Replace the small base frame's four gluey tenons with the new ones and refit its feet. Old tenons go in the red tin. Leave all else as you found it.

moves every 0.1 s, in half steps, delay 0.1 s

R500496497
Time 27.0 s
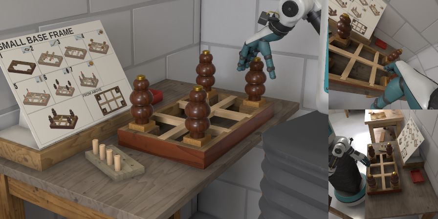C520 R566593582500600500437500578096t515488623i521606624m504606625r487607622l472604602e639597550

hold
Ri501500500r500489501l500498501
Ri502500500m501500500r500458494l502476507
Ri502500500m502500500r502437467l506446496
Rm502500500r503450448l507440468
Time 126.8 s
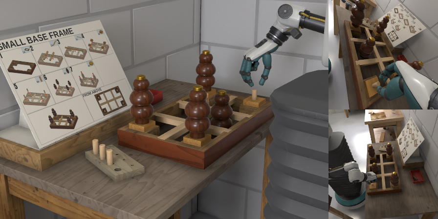C520 R574612620500600500401500488018t515530624i524563626m507563625r490540566l478539560e654569570

Rt500504500i500494500m500495500
Rt500504500i500494500m500495500
Rt500504500i500494500m500495500
Rt500504500i500494500m500495500
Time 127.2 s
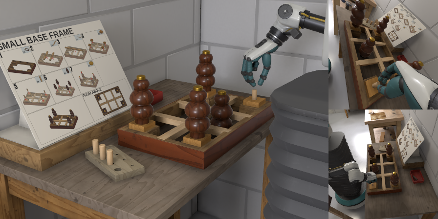C520 R574612620500600500401500488007t515534624i524556626m507557626r490540566l478539560e654569570

Rt500504500i500495500m500495500
Rt500504500
Rt500504500
Rt500505500
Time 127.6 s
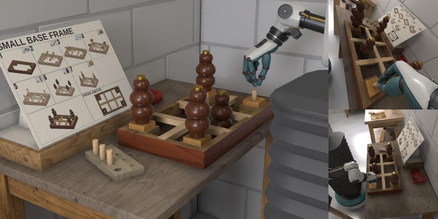C520 R574612620500600500401500488000t515539624i524551626m507551626r490540566l478539560e654569570

Rt501512496i498494497m499494497r500500499l501500499
Rt502523489i496488494m499488493r500500497l501500497
Rt503527486i496486493m498486492
Rt503525487i496487494r500500497l501500497
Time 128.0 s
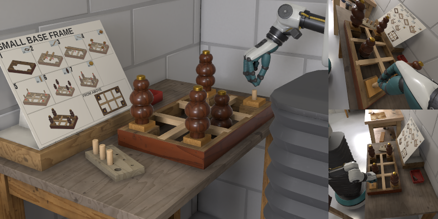C520 R574612620500600500401500488000t516543623i524549625m508549625r490540564l479539558e654569570

Rt502516493i497493497m497493496r500500497l501500497
Rt500506497i497498499m497497499r500500497
Rt500499500i500499500m498501501r500500497l500500498
Ri500499500r500500497l500500498
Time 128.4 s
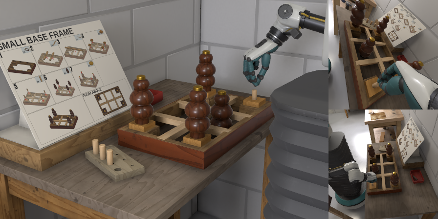C520 R574612620500600500401500488000t515544623i524550625m505549625r490540561l479539555e654569570

R499500499i500499500m500501500r500501498l500501499
R499506499t501501499
R499510499i499499499m500500499r499502501
R499510499l500500501
